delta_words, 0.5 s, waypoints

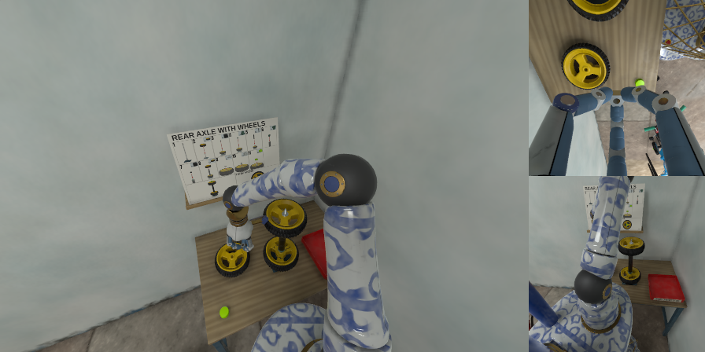R -82 649 386, 1 100 -1, -22 -1 -98, 12, tips 0 -14 146, 12 7 146, -12 7 146. Base. Camera 1572, 0 63 78, 100 0 0

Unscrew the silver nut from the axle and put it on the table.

R left 81 down 167 near 48 ccw 20 close 12t500509496i488492493m512493493 B500500500
